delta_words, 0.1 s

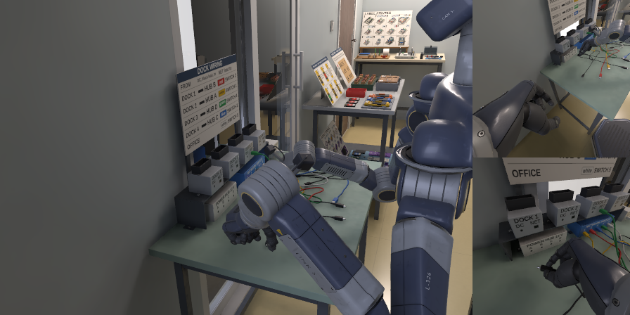R 19 614 1151, -53 82 -23, -38 1 92, 0, tips 15 35 124, 17 56 126, 6 45 63, -10 43 56, -22 42 51. L 29 440 638, 29 93 24, 64 0 -77, 14, tips 15 -26 124, 16 -68 126, 6 -43 74, -10 -41 66, -21 -39 59. Base. Camera 714, -2 38 92, 100 6 0

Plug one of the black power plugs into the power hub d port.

R down 3 away 30 tipaway 1 cw 13 tipright 1t503525490i504475488m500500500r500500500l500500500 L right 0 tipaway 0t500500500i500500500m500500500r500500500l500500500 B500500500
